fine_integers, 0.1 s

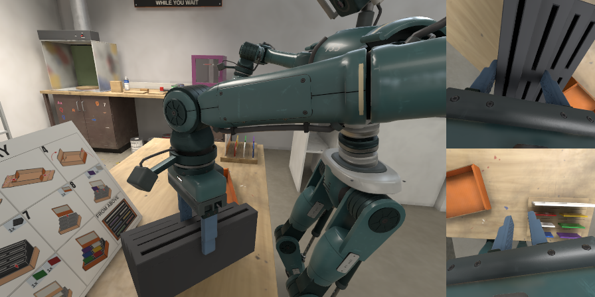R 383 -163 239, 29 4 -96, 16 -99 1, 26. L 428 399 132, -1 0 -100, 60 -80 -1, 69. Base. Camera 372 702 399, 4 -93 -36, -100 -5 2
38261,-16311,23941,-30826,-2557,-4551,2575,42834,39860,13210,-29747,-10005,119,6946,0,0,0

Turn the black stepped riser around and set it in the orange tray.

38238,-16321,23913,-30822,-2558,-4542,2575,43714,35560,13910,-30996,-5376,86,5846,4,0,-1
